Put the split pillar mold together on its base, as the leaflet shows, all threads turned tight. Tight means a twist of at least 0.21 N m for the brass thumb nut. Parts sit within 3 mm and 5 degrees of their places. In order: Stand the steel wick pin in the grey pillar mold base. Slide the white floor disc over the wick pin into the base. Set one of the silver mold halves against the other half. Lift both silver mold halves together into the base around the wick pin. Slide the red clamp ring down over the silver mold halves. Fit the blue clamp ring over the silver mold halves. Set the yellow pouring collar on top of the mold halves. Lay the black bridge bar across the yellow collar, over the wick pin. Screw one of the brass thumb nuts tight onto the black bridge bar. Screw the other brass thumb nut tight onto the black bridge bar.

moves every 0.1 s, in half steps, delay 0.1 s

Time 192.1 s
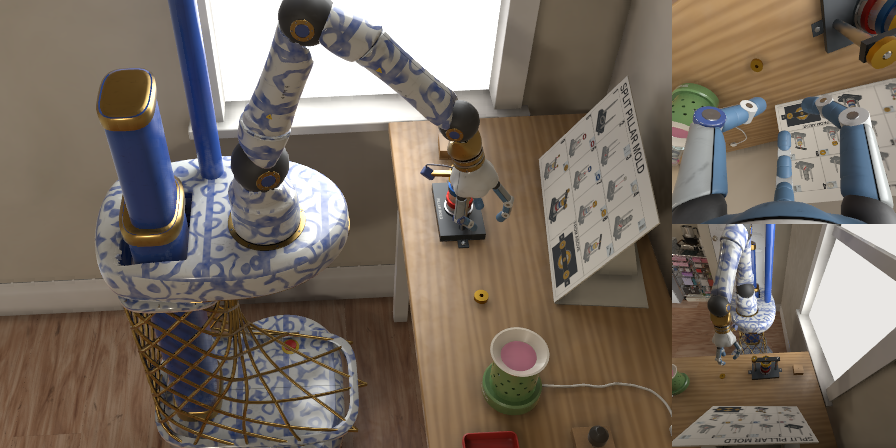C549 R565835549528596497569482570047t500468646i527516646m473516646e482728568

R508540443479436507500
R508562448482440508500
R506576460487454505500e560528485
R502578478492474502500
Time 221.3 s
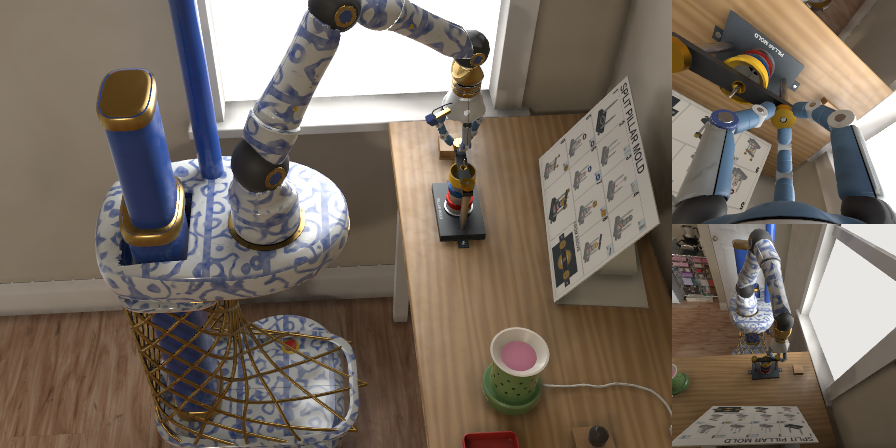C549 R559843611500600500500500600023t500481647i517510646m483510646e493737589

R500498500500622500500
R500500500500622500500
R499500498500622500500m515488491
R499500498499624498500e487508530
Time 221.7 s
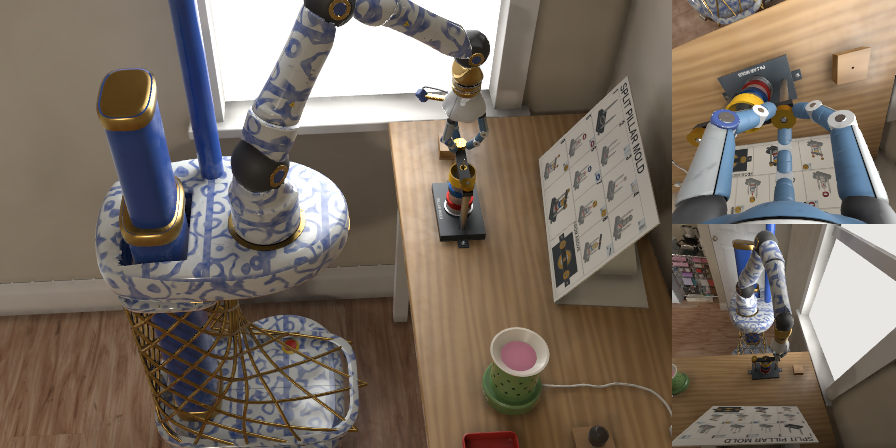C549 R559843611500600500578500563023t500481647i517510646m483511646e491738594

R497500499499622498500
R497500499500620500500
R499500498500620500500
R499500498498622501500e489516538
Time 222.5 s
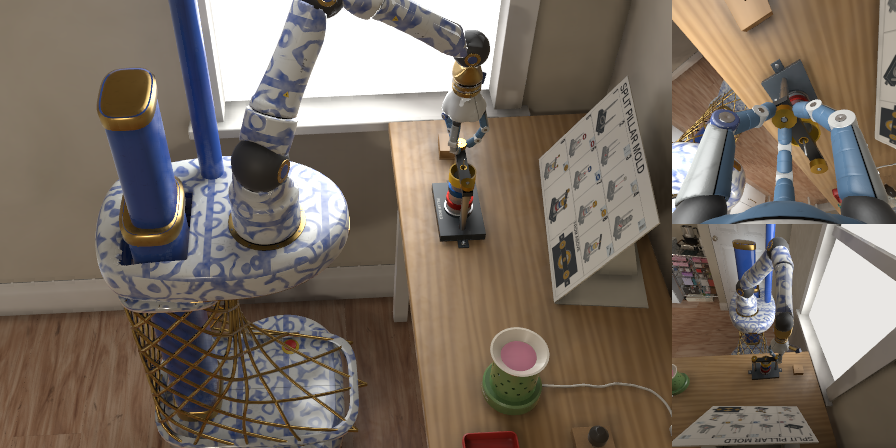C549 R559843611500600500545500411023t500481647i517510646m484511646e486743607

R497500499498622501500
R497500499497624499500
R496500500498624501500i483493491m513488492
R496500500500602500500t500507497i490496496m507493496e492530534
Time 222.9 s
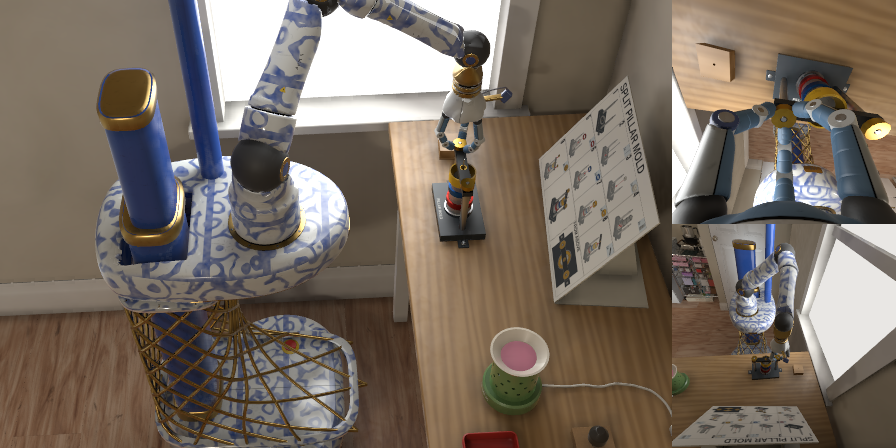C549 R559843611500600500459500409023t500481647i518510646m484510646e484748616

R497500499500556500500t500501500i499500500m501500500
R497498499500496500500t500499500i501500500m499501500
R498500501500434500500t500499500i501501500m499501500
R498500501500394500500t500499499i501501499m498501499
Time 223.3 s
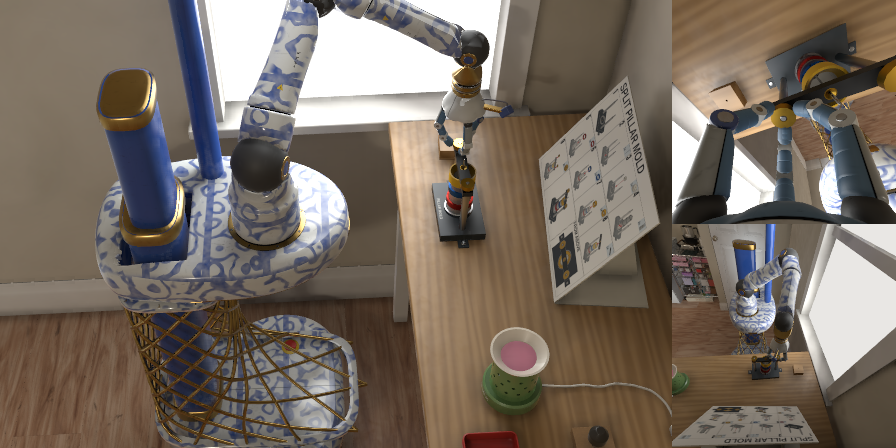C549 R559842611500600500425500434026t500479647i519510647m483511646e483752620

R497500499500378500500t500499499i502501500m498501500
R499500498501374502500t500492499i507504500m493504500
R502500499501376502500i508505500m493503501e513478465
R503498501500378500500t500495500i506503500
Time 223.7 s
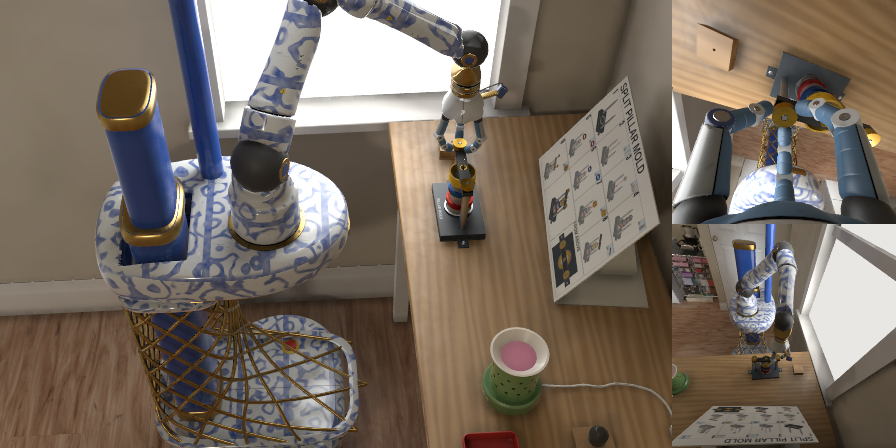C549 R558843611500600500498500400033t500476647i522512646m480513646e485746612

R500498500500376500500i501501500
R499500498500376500500
R499500498501378502500
R500498500503378501500e510488469
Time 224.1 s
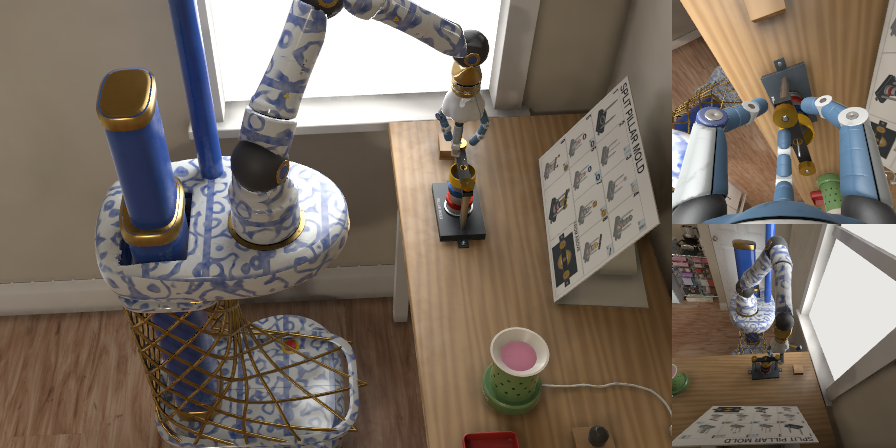C549 R559843611500600500576499435043t500471646i526515646m475515647e487741604

R500498500503380501500
R500500500500376500500
R500500500500378500500
R500500500500376500500
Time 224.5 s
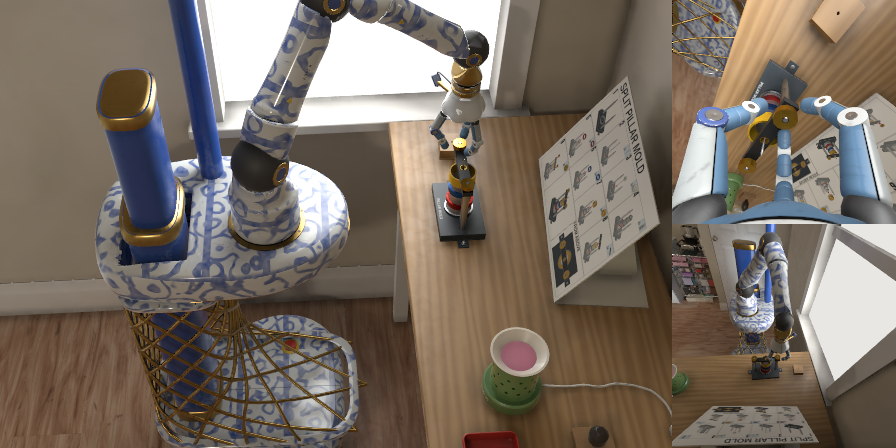C549 R559843611500600500595500530043t500471646i526515646m475515647e490738596

R500498500501378502500
R500498500501378502500e511496478
R500500500500378500500
R500500500500376500500
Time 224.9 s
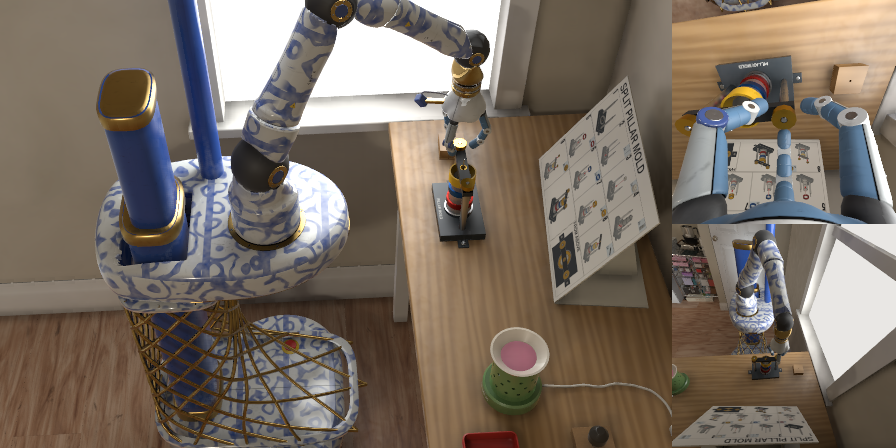C549 R559843611500600500547500588043t500471646i526515646m475515647e492738592

R500500500501376502500
R500500500501378502500
R500500500500378500500
R499498498502380499500e506498483
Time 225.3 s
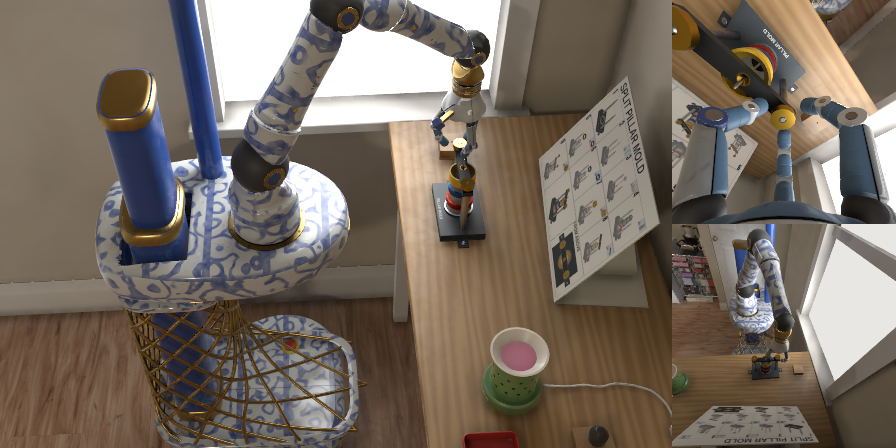C549 R559843611499600500459500591043t500471646i526515646m475515647e494737587

R499500498501380502500
R500500500500378500500t500505500i496498500m504497500
R500500500500378500500
R500498500500400500500t500505500i496498500m504497500
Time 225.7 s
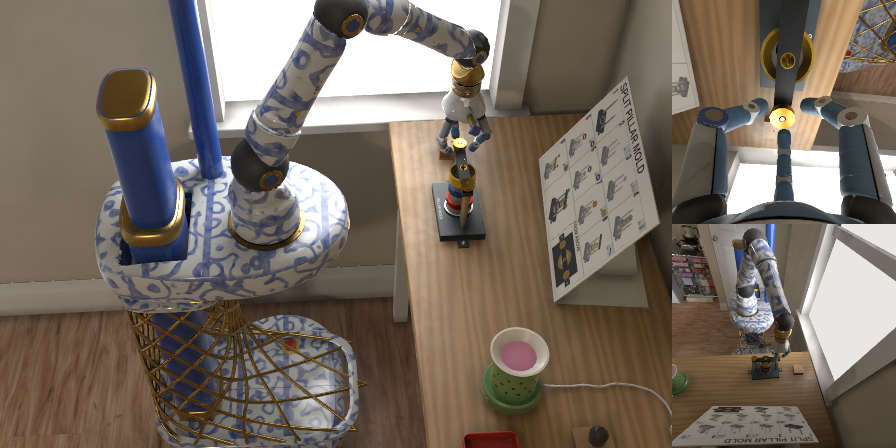C549 R559843611500600499404500526041t500472647i525515646m476514647e496737582

R500500500501448502500t500505500i496498500m505498500
R500500500t500505500i496498500m505498500
Rt500500501i496498500m505498500
Rt500499500i496497500m504497500
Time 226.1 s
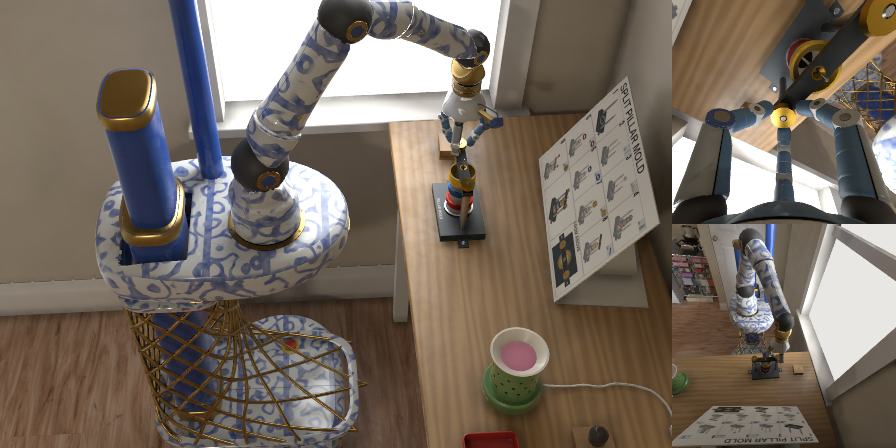C549 R559843611499600500402499481028t500478647i520512646m482511647e498737580

R499500498500520500500i496497500m500499499
R499500498499564498500t500502499i500499500m501499499
R500500500499598498500t500513495i488494494m514492493e489500522
R501500502500612500500t500522490i476487485m526485484
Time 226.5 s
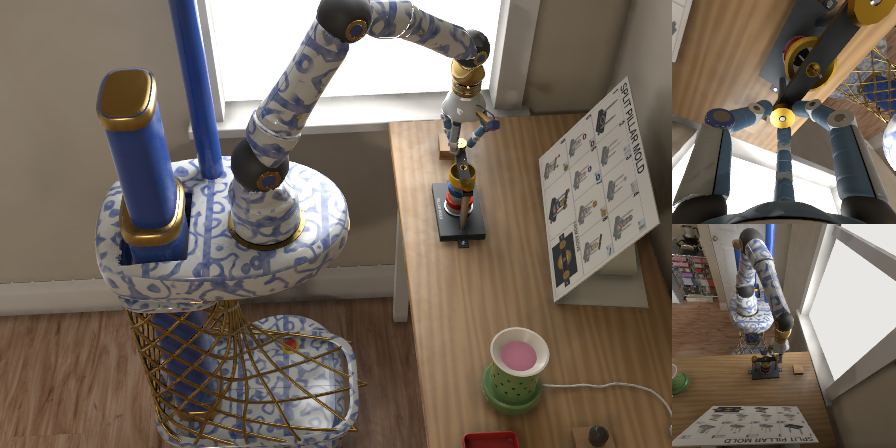C549 R559843611500600500400500500027t500477647i518509647m482511647e497737581

R500500500500612500500t500529483i467482474m534479473
R499498498500612500500t500529483i467482474m532478473
R499498498499612498500m531477473
R499498498498612501500e488502525
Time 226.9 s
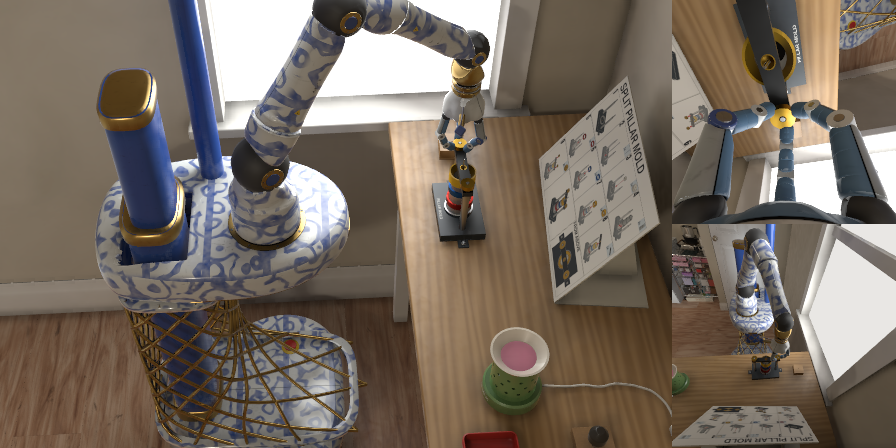C549 R559843611500600500432500573021t500480646i516508645m487512646e495737585

R499498498498612501500m530476473
R499498498500612500500
R498498496500612500500
R496498497500614500500
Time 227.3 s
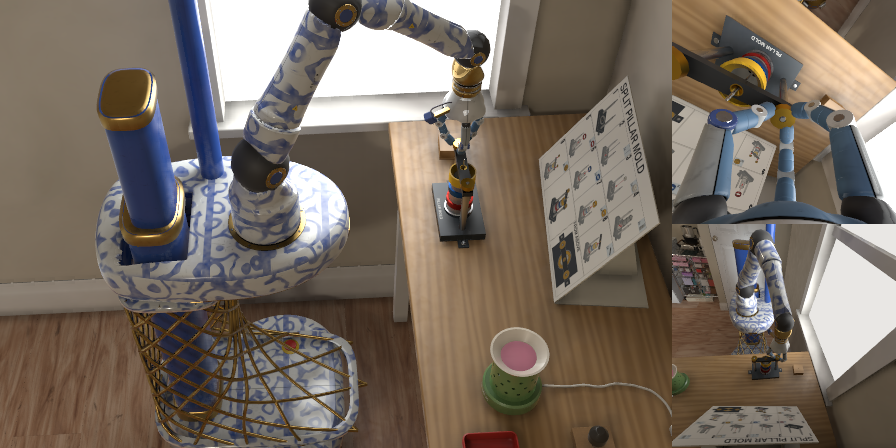C549 R559843611500600500506500600021t500480646i516509645m487512646e493737590

R496498497498606501500e488504525
R496498497498594501500t500527484i468482475m530475473
R496498497500580500500
R496496497500576500500
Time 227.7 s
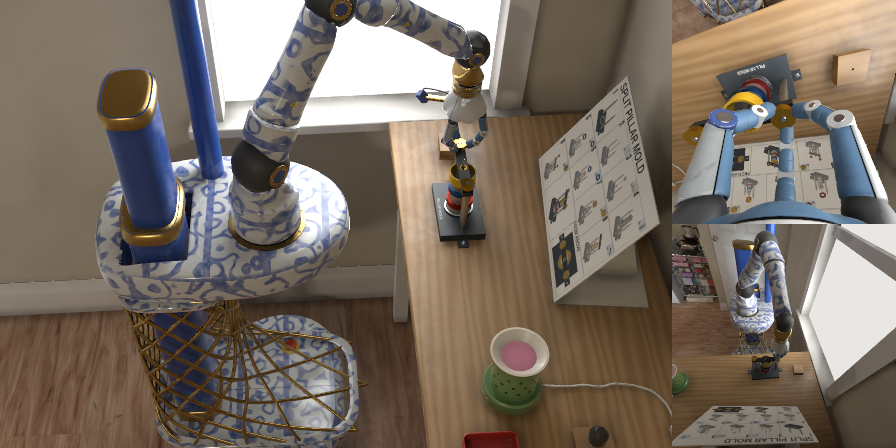C549 R559843611500600500574500568021t500481646i516509645m487512646e491738594

R496498497500576500500
R495498498500576500500m529474473
R495496498498576501500e490506524
R496498500498576501500
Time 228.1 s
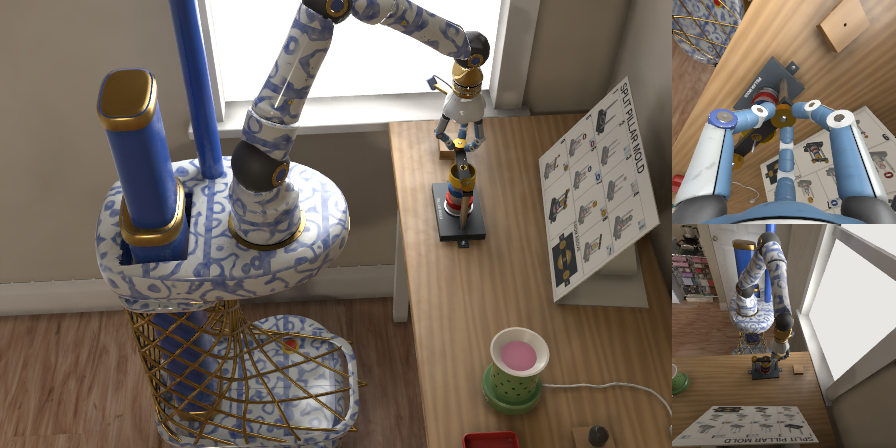C549 R559843611501600501598499518021t500481646i516509645m487512646e490739597

R496498500500576500500
R495496498500576500500
R496498500500578500500m529472473
R496498500500576500500
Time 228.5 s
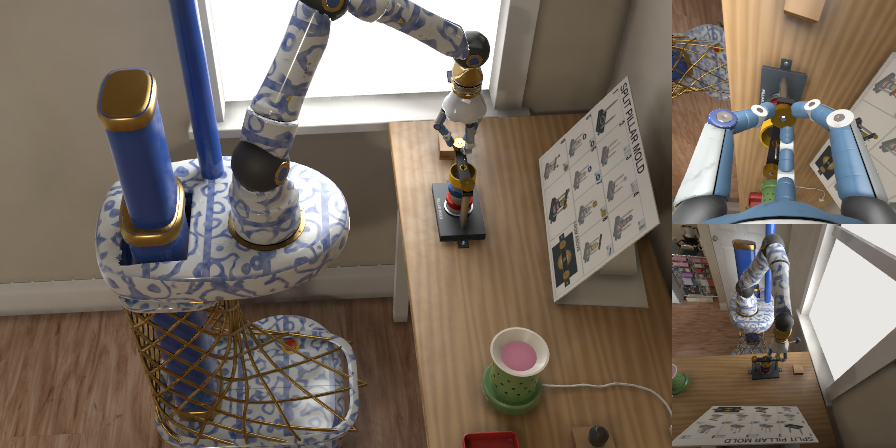C549 R559843611501600500593500464021t500481646i517508645m487512646e488740602

R496496500500568500500i466485475m527471473e490510524
R496496502500548500500
R497496504500534500500i464488475m523470474
R500500500500486500500
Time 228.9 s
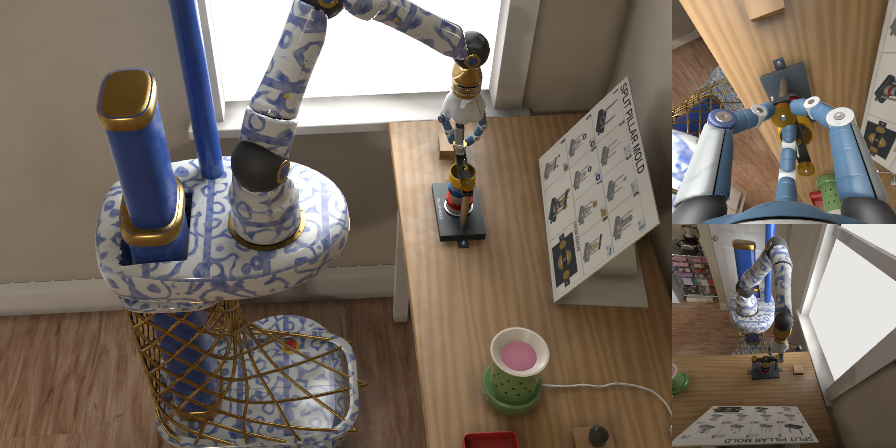C549 R559843610501600500567500426021t500480646i519506646m490514645e487742606

Rt501528484i463489475m522468474
R498498501
hold
hold
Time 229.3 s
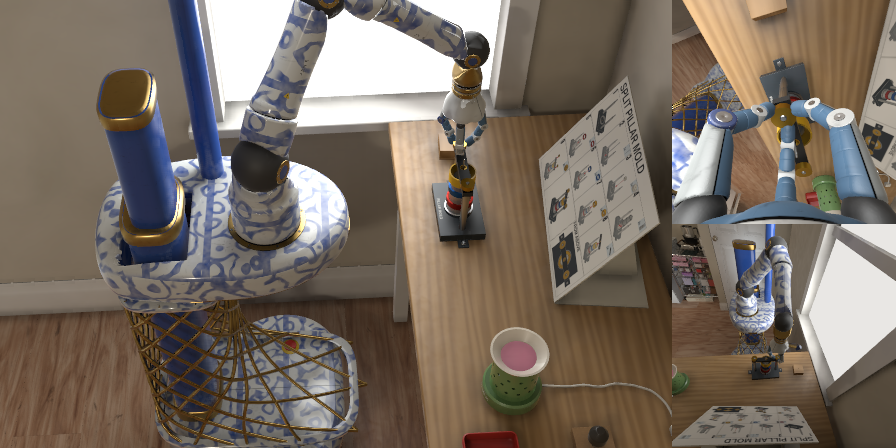C549 R559843610501600500572500430021t500480646i518507646m489512645e487742605

R498498501500504500500t501528484i464488475m523468474
R498498501500508500500t501528484
Rt501528483m523467473
Rt501528483
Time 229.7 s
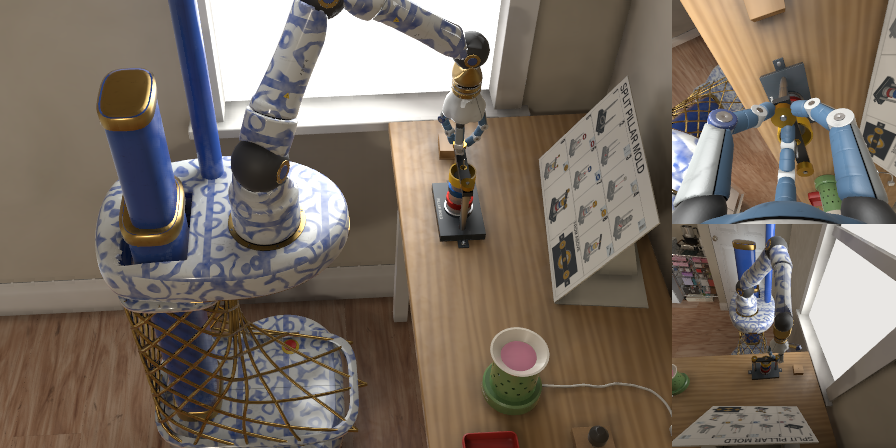C549 R559843610501600500569500428021t500480646i518507646m489512645e487742605

Rt501528483i464489475
Rt501528483m522466473
Rt501522489i473488483m520473480
R498498501500498500500t500508497i489497496m508492496
Rt500499500i500500501m499500500
R498500501500498500500t500499500i501501500m499500500
Rt500498499m498500499
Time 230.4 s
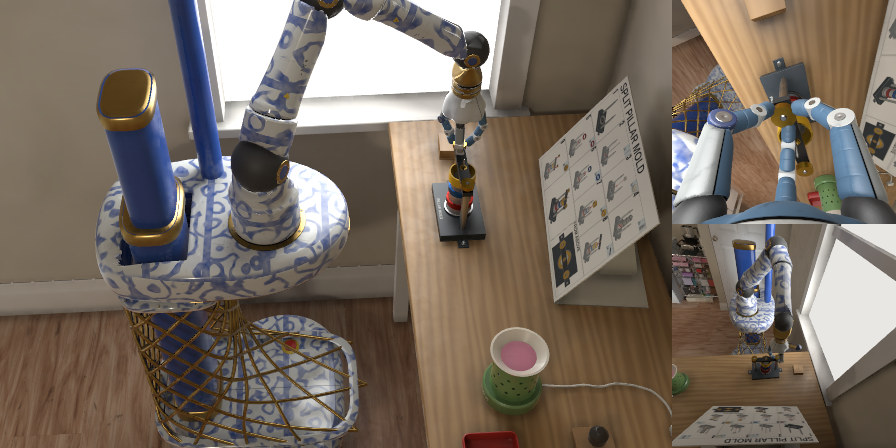C549 R559843610501600500570500429024t500479646i519508647m489514646e487742605

Rt500498499i501501499m498500499
Rt500494500i504503500m493501500
R500496500t500497501i502503500m492500501
R500482500t500492501i506506500m488502501
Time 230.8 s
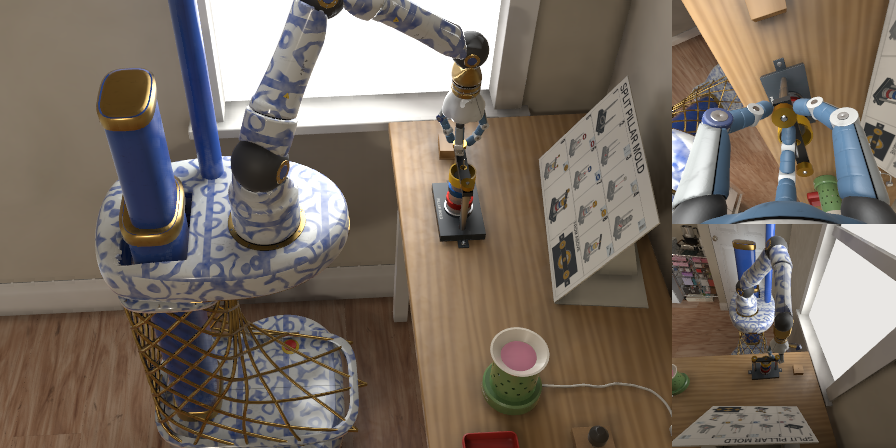C549 R559843611501600500571500429030t500476646i521509646m485515646e487742605

R499464498t500488500i509508500m487504500
R499444498t500489500i510507500m488504500
R497428495t500494500
R487418480501500493500
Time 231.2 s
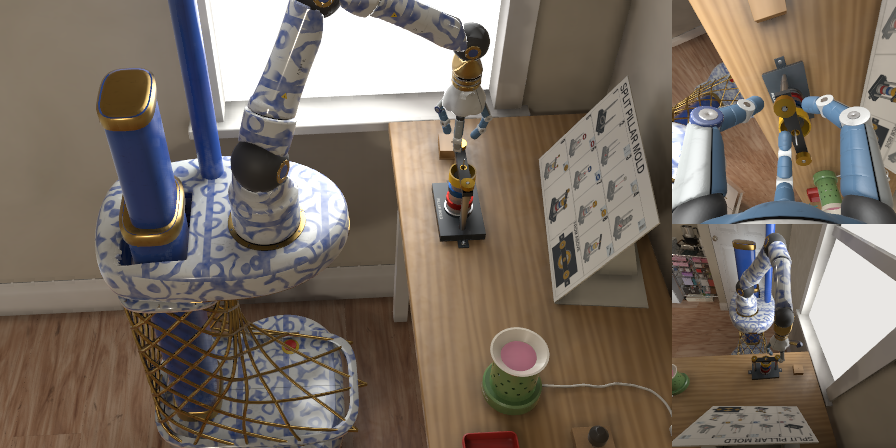C549 R559836611501600500571500429053t500464646i530517646m471518646e485739603

R473414463504500486500
R457420446506500478500
R452434438507500476500
R454450441506500478500
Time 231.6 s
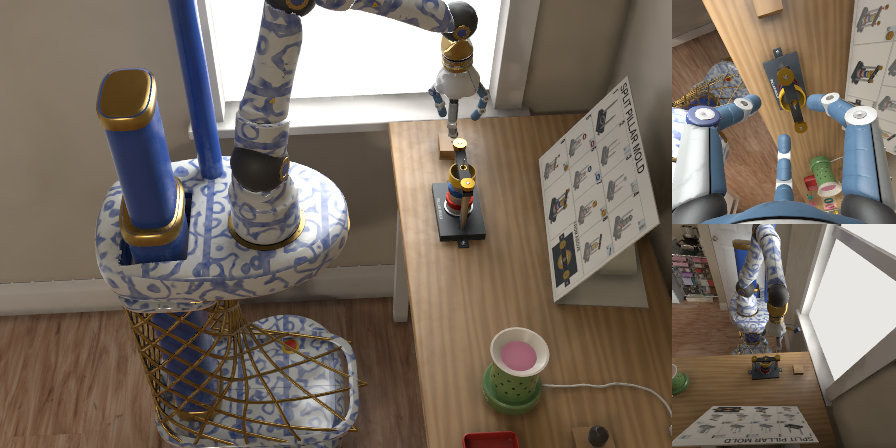C549 R554819604511599503570495429060t500462647i533519646m467519646e472729587

R462462448505500481500
R474472462504500486500
R482478476501500490500
R490488490
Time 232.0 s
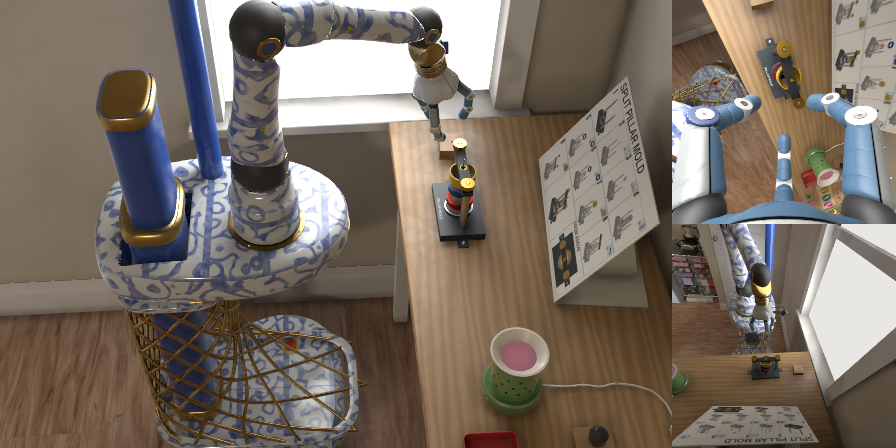C549 R546810593525597508569489429060t500462647i533519646m467519646e462725552

R495496496499500498500
hold
hold
hold
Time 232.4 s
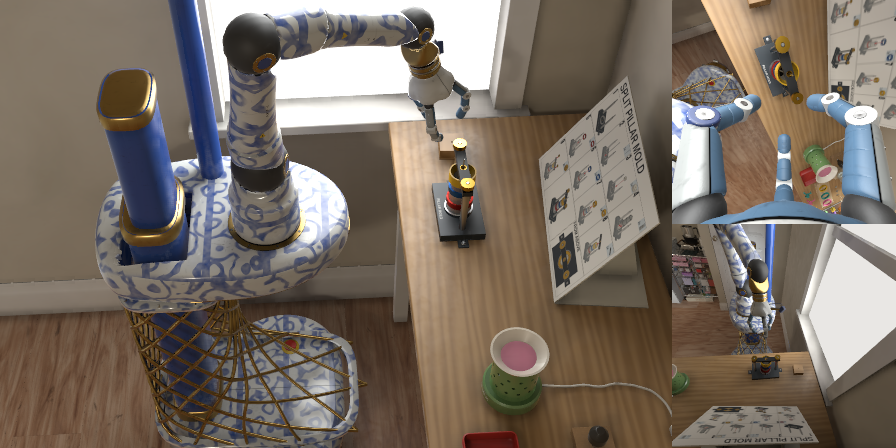C549 R545809591527596508569487429060t500462647i533519646m467519646e461725547

hold
hold
hold
hold
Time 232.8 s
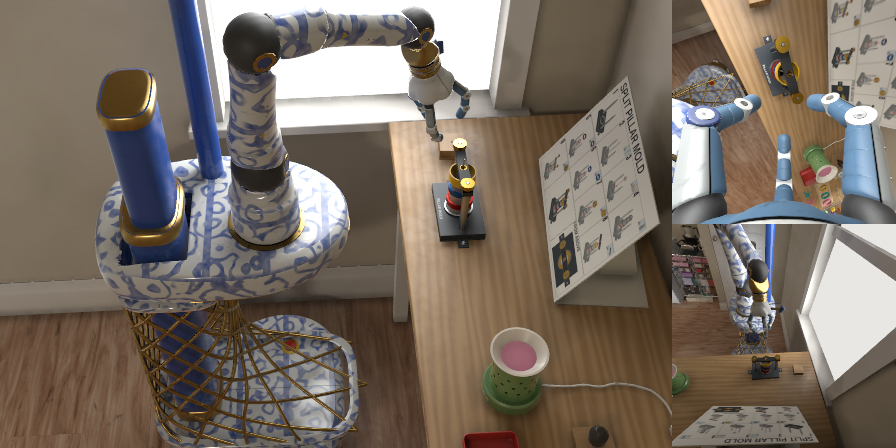C549 R545809591527596508569487429060t500462647i533519646m467519646e461725547

hold
hold
hold
hold
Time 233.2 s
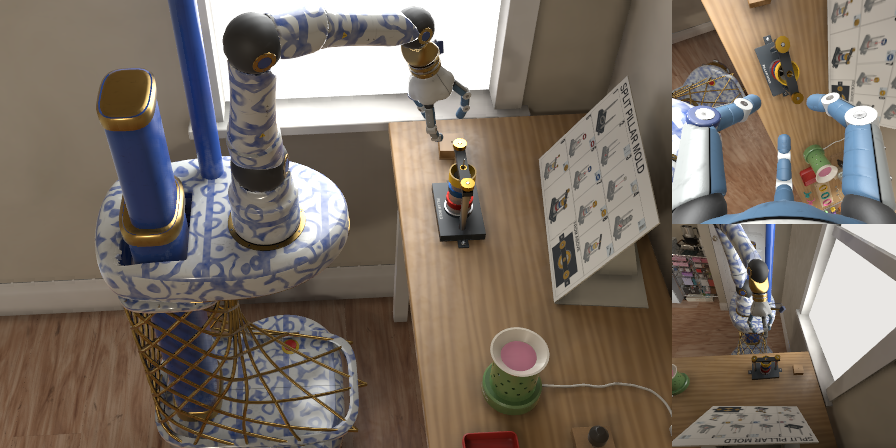C549 R545809591527596508569487429060t500462647i533519646m467519646e461725547

done
